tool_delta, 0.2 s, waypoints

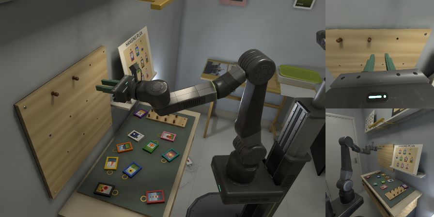R -199 457 754, -93 11 34, 33 -9 94, 29. Base. Camera 953, 3 59 81, 100 -6 0

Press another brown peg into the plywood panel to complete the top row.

R461537478495487491500 B500500500
